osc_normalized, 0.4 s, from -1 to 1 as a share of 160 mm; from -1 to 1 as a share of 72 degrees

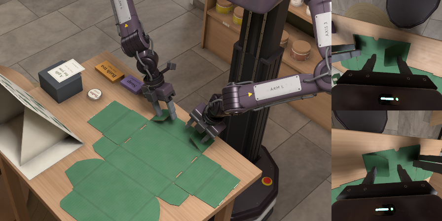R 360 -66 46, -1 41 -91, -1 91 41, 60. L 359 64 47, 0 -41 -91, -1 91 -41, 60. Base. Camera 1365 726 1385, -55 -43 -72, -64 76 3

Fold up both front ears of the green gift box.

[0.004, 0.004, -0.077, 0.049, -0.001, -0.002, -0.08, 0.004, -0.010, -0.077, -0.050, 0.000, -0.001, -0.10, 0.000, 0.000, 0.000]
